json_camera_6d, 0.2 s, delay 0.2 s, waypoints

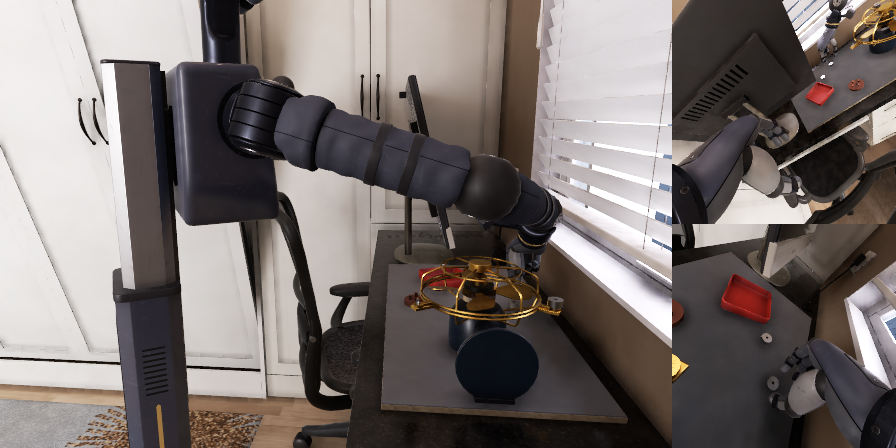R 401 141 1065, 1 97 23, 15 -23 96, 21, tips 15 22 125, 15 73 125, 6 43 74, -10 41 66, -21 39 59. L -46 -185 1353, 2 97 23, -100 0 8, 56, tips 15 -11 125, 24 -82 125, 6 -82 125, -10 -40 66, -22 -39 59. Base. Camera 454, -2 -97 -23
{"right": {"position": [0.401, 0.141, 1.065], "rotation": [-0.988, -0.023, 0.152, 0.153, -0.227, 0.962], "gripper": 0.021, "thumb": [0.015, 0.022, 0.125], "index": [0.015, 0.073, 0.125], "middle": [0.006, 0.043, 0.074], "ring": [-0.010, 0.041, 0.066], "little": [-0.021, 0.039, 0.059]}, "left": {"position": [-0.046, -0.185, 1.353], "rotation": [-0.083, 0.228, -0.970, -0.996, -0.003, 0.084], "gripper": 0.056, "thumb": [0.015, -0.011, 0.125], "index": [0.024, -0.082, 0.125], "middle": [0.006, -0.082, 0.125], "ring": [-0.010, -0.040, 0.066], "little": [-0.022, -0.039, 0.059]}, "base": [0.000, 0.000, 0.000]}

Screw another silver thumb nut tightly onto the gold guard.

{"right": {"position": [0.403, 0.146, 1.070], "rotation": [-0.996, -0.004, 0.093, 0.092, -0.230, 0.969], "gripper": 0.022, "thumb": [0.015, 0.022, 0.124], "index": [0.016, 0.073, 0.125], "middle": [0.006, 0.043, 0.073], "ring": [-0.010, 0.041, 0.066], "little": [-0.021, 0.039, 0.059]}, "left": {"position": [-0.047, -0.185, 1.353], "rotation": [-0.081, 0.231, -0.970, -0.997, -0.002, 0.082], "gripper": 0.056, "thumb": [0.015, -0.010, 0.125], "index": [0.024, -0.082, 0.126], "middle": [0.006, -0.083, 0.125], "ring": [-0.010, -0.041, 0.065], "little": [-0.021, -0.039, 0.059]}, "base": [0.000, 0.000, 0.000]}
